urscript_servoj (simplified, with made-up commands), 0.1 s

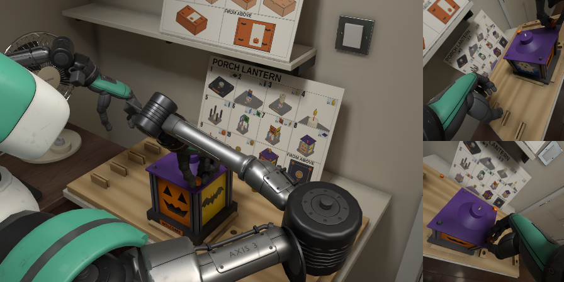R joints 99 37 -81 124 -120 100 -89, 445 -55 1026, 0 0 -100, 99 -17 0, 10, tips 15 34 124, 23 60 125, 6 59 125, -10 43 56, -22 42 51. L joints 120 73 -101 115 94 -60 10, 495 228 1045, 0 1 -100, -84 55 0, 41, tips 15 -19 124, 21 -75 126, 4 -75 125, -13 -75 122, -27 -77 109. Torso joints 241. Base. Camera -119 -508 1556, 69 51 -52, 59 -81 0
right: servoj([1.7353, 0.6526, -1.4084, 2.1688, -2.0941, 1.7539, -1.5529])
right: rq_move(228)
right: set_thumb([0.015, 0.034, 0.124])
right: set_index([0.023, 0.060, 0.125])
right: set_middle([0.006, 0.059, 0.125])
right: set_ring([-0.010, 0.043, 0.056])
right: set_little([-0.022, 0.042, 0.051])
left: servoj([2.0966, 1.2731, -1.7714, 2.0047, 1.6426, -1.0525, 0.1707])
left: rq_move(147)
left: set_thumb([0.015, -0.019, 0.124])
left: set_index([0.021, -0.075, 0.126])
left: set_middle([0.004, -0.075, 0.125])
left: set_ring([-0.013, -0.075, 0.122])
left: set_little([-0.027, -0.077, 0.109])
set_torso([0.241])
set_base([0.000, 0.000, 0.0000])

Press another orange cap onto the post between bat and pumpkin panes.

right: servoj([1.7352, 0.6501, -1.4090, 2.1694, -2.0947, 1.7553, -1.5503])
right: rq_move(255)
right: set_thumb([0.016, 0.044, 0.121])
right: set_index([0.022, 0.054, 0.123])
right: set_middle([0.006, 0.055, 0.123])
right: set_ring([-0.010, 0.044, 0.056])
right: set_little([-0.021, 0.042, 0.051])
left: set_thumb([0.015, -0.019, 0.125])
left: set_middle([0.004, -0.074, 0.126])
set_base([0.000, 0.000, -0.0004])
